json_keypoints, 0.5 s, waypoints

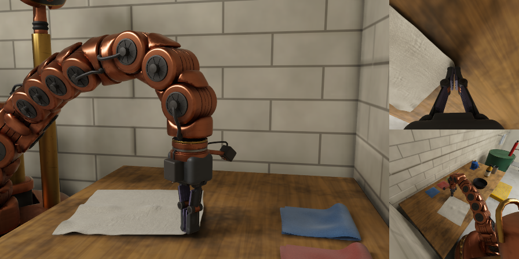R 571 309 26, -1 0 -100, 99 15 -1, 2. Camera 1121 -24 297, -84 52 -15, 53 85 0
{"arm": {"points": [573.1, 308.6, 146.0, 560.7, 307.4, 26.2, 582.0, 310.7, 25.9]}}

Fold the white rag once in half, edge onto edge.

{"arm": {"points": [584.3, 311.3, 143.9, 573.8, 310.0, 23.9, 593.5, 313.0, 23.8]}}
